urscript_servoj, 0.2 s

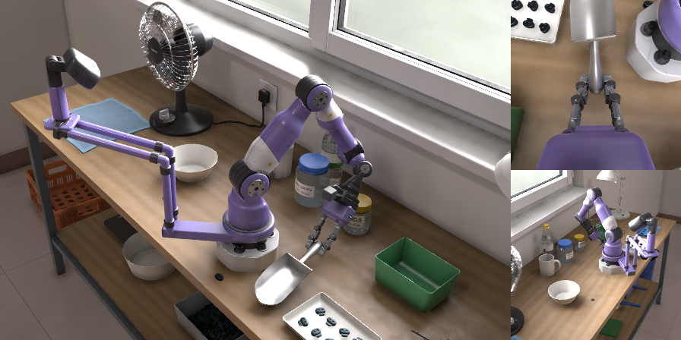R joints 62 32 122 40 65 -59, -17 -160 44, -56 45 -70, 57 82 7, 21. Camera -1056 -85 924, 84 6 -55, 8 -100 2
servoj([1.0760, 0.5568, 2.1218, 0.7034, 1.1270, -1.0357])
rq_move(190)

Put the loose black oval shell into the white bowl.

servoj([1.0433, 0.4916, 2.0977, 0.8306, 1.2150, -1.1542])
rq_move(255)
